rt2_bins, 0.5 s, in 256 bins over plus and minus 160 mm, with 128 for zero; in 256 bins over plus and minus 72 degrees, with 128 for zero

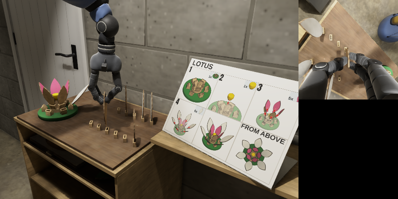R 81 -1037 166, 3 10 -99, 19 98 10, 0, tips 0 -11 176, 15 9 178, -15 9 178. Base. Camera -789 -1012 511, 90 -21 -38, -22 -98 1

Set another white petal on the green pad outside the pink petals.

0 157 191 142 150 108 79 255 128 128 128 128 128 128 128 128 128 128 128 128
